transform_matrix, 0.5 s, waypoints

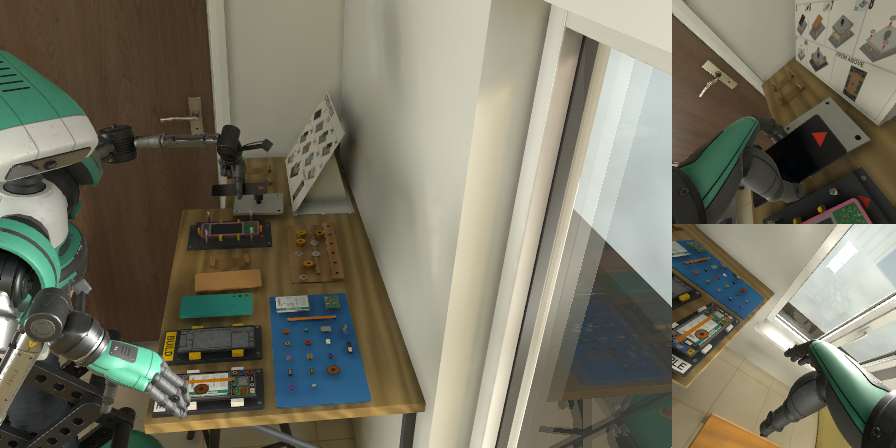R 322 -435 1029, 0 0 -100, 100 0 0, 96, tips 15 -12 123, 21 106 124, 4 106 125, -13 107 122, -28 104 102. L 465 503 952, 1 1 -100, -1 -100 -1, 73, tips 16 -3 125, 24 -91 125, 6 -91 126, -10 -41 61, -21 -40 55. Base. Camera 507 -1190 1761, 13 87 -48, 99 -13 3
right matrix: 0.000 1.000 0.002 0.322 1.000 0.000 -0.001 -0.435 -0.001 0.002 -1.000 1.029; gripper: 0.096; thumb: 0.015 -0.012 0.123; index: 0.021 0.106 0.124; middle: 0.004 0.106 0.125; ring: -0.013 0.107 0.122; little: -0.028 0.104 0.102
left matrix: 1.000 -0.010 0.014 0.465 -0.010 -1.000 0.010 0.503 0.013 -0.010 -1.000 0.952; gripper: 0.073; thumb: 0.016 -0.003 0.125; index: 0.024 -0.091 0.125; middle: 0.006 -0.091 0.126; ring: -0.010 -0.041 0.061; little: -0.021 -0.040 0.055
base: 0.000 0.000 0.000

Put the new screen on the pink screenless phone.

right matrix: 0.000 1.000 0.003 0.322 1.000 0.000 0.000 -0.435 0.000 0.003 -1.000 1.029
left matrix: 1.000 -0.019 0.005 0.437 -0.019 -1.000 -0.007 0.403 0.005 0.007 -1.000 0.935; gripper: 0.058; thumb: 0.016 -0.008 0.125; index: 0.024 -0.088 0.125; middle: 0.006 -0.088 0.125
